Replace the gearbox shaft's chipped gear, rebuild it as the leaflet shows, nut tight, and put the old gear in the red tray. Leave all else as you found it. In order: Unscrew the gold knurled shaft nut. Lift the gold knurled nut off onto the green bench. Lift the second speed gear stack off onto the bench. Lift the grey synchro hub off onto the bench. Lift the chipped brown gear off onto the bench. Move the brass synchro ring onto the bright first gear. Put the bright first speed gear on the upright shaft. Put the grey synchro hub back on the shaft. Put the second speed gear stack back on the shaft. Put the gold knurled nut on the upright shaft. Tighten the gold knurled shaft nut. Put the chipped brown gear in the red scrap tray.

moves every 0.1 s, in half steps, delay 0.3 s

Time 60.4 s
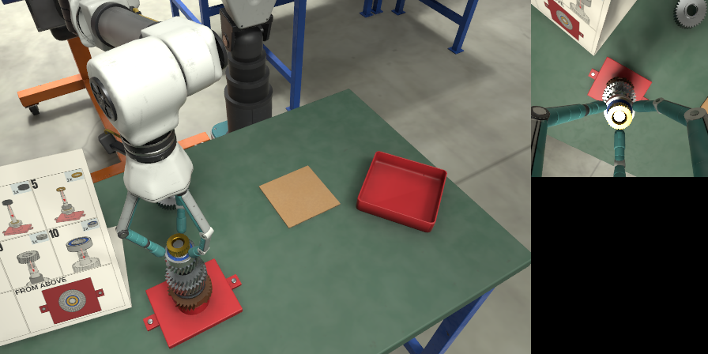C548 R465642346500600500592500539041t500473699i523514699m477513700e428588430

R499496506500638500500
R501496504500632500500t500501500i498498500m502498500e510498500
R501498504500602500500t500504500i497497500m504497500
R501496504500564500500i496497500
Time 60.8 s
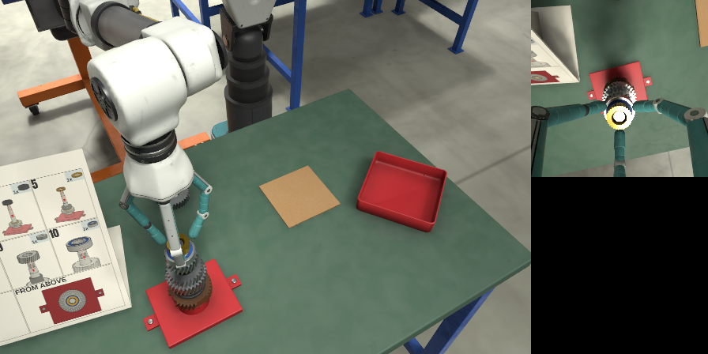C548 R465643346500600500594500466041t500473699i523514699m477513700e427587430

Rt500504500i496498500m504498500
Rt500504501i496498501m501500500
Ri500501500
Rt500504501i500501500
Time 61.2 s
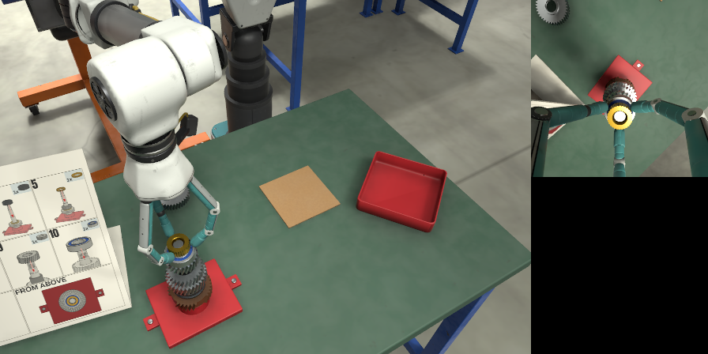C548 R465643346500600500558500419034t500476699i520511699m480511700e427587430

Rt500505498i492495497m508495497
Rt500513495i480489493m520488493
R502498503498494501500t500517493i476486491m524485491
R501496504498458501500m523487491
R501496504500418500500
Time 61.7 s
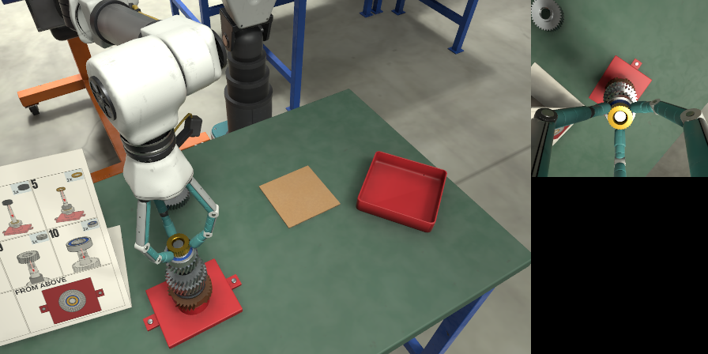C548 R465642346500600500554500416031t500480700i519511700m481512700e427587430

R501496504500384500500e510504497
R501496504500370500500
R501496504500362500500
R501496504500360500500
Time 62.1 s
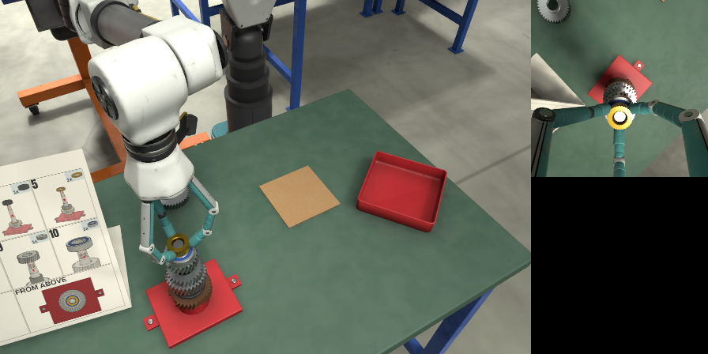C548 R465643346500600500568500427027t500481699i517510699m482510699e427587430

R501496504500360500500e512502499
R502496506500360500500
R502494506500360500500
R502494506498360501500t500517494i477487491m525487491
